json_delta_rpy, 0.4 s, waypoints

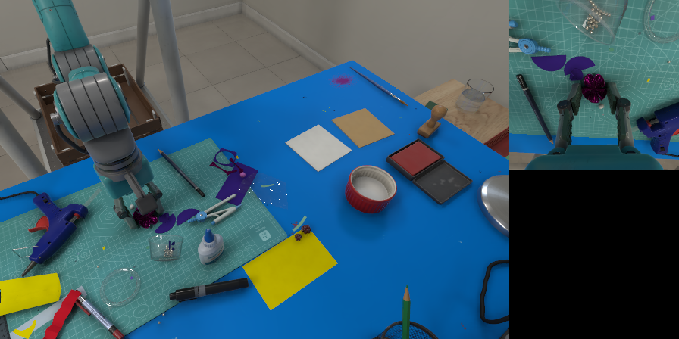R 862 -24 18, 7 1 -100, 11 -99 0, 41. Camera 1226 -34 510, -53 37 -76, 55 84 3

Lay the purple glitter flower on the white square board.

{"arm": {"position": {"x": -0.1, "y": 0.5, "z": 3.7}, "rotation": {"roll": -0.2, "pitch": -1.2, "yaw": 0.0}, "grip": 0.38}}
